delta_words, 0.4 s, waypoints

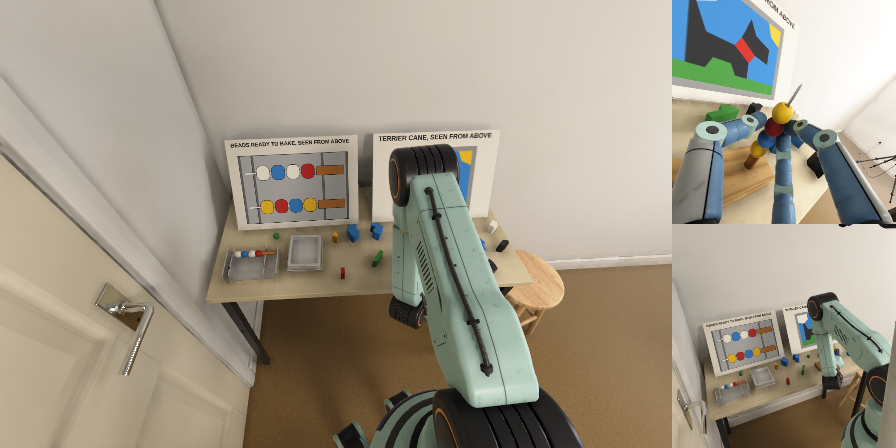R 326 660 493, 60 4 80, 80 0 -60, 15, tips 0 -31 147, 7 3 148, -7 3 147. Base. Camera 1519, 0 75 66, 100 0 0

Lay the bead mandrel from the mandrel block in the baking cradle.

R right 1 down 1 away 1 tipaway 4 tipleft 3 close 3t500517493i479488484m521489485 B499500500
